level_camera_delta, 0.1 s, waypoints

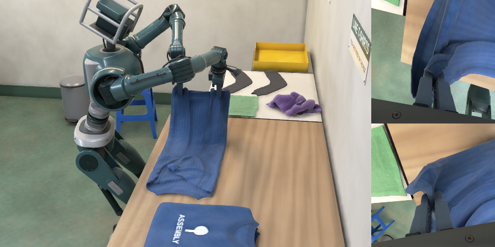R 133 834 1925, 4 97 25, -18 25 -95, 7. L -43 835 1962, 4 97 23, -18 23 -96, 5. Base. Camera 1836, -1 46 89, 100 2 0

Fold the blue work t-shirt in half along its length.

R500500499500500500499 L499500500500500500495 B498490500
